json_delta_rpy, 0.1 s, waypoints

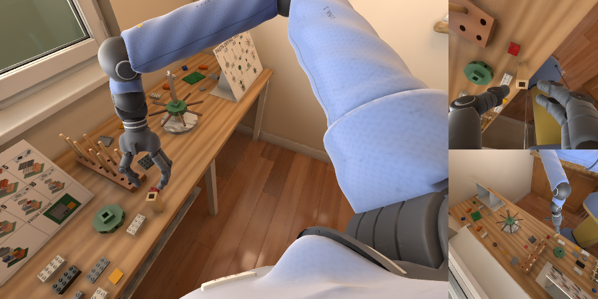R 521 50 152, -35 13 -93, -37 -93 1, 52, tips 0 -38 176, 15 36 178, -15 37 178. Base. Camera 127 -35 689, 59 -26 -76, -40 -91 0

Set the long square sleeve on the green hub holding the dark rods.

{"arm": {"position": {"x": -16.5, "y": 8.7, "z": -44.9}, "rotation": {"roll": 0.2, "pitch": -0.1, "yaw": 0.3}, "grip": 0.33, "thumb": {"thumb_x": 0.0, "thumb_y": -0.1, "thumb_z": 0.0}, "index": {"index_x": 0.0, "index_y": 0.0, "index_z": -0.1}, "middle": {"middle_x": 0.0, "middle_y": 0.0, "middle_z": -0.1}}, "base": {"forward": 0.0, "left": -0.1, "turn_left": 0.0}}
